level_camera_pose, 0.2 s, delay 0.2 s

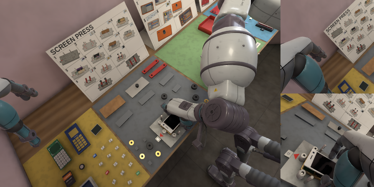R 90 607 197, 0 100 0, -69 0 72, 30, tips 24 24 136, 24 94 139, 9 56 78. L -314 323 127, 0 100 0, 43 0 -90, 119, tips 21 14 152, 30 -130 154, 6 -130 154. Camera 648, -9 88 47, 99 10 0
R522652299500600500431500572030t500500500i500500500m500500500 L421581282500600500543500410119t500500500i500500500m500500500

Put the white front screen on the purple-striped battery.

R523652299496600504431495572015t500504499i501495498
